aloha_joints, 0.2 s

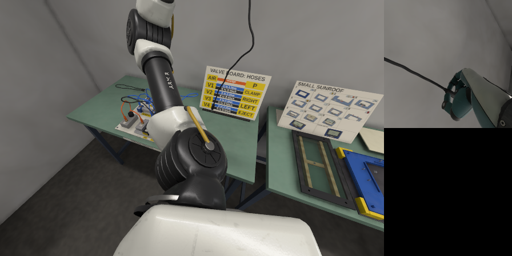R joints 118 59 106 -29 -89 -122, -130 -632 826, -69 -71 13, 72 -66 21, 1, tips 18 36 106, 19 57 107, 7 45 63, -10 43 55, -22 42 50. Torso joints 440. Base. Head -85 49. Camera -7 -77 680, 6 -66 -75, -100 -9 0
[2.053, 1.037, 1.849, -0.510, -1.554, -2.121, 0.01, 0.018, 0.036, 0.106, 0.019, 0.057, 0.107, 0.007, 0.045, 0.063, -0.010, 0.043, 0.055, -0.022, 0.042, 0.050, 0.440, 0.000, 0.000, 0.000, -1.482, 0.853]

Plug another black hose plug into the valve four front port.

[2.065, 1.020, 1.852, -0.521, -1.553, -2.137, 0.00, 0.021, 0.055, 0.093, 0.023, 0.038, 0.094, 0.007, 0.044, 0.063, -0.010, 0.044, 0.055, -0.022, 0.042, 0.050, 0.440, 0.000, 0.000, -0.001, -1.481, 0.853]
